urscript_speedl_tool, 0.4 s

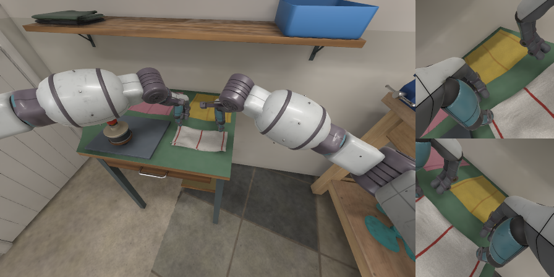R 56 443 514, 0 100 1, -6 -1 100, 23, tips 21 36 153, 30 79 155, 6 80 154. L -119 444 552, 0 100 2, -32 2 -95, 27, tips 21 -34 153, 30 -82 154, 6 -82 154. Base. Head 2 46. Camera 1238, 0 72 70, 100 0 0

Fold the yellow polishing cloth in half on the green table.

speedl(in_tool([-0.005, 0.006, -0.014, -0.07, 0.01, 0.00]), a=5) # right
rq_move(161) # right
set_thumb([0.000, -0.022, 0.000]) # right
set_index([0.000, 0.022, 0.000]) # right
set_middle([0.000, 0.022, 0.000]) # right
speedl(in_tool([-0.001, -0.006, -0.014, 0.07, 0.01, 0.00]), a=5) # left
rq_move(151) # left
set_thumb([0.000, 0.024, 0.000]) # left
set_index([0.000, -0.023, 0.000]) # left
set_middle([0.000, -0.022, 0.000]) # left
set_base([0.000, 0.000, 0.000])
set_head([0.00, 0.00])
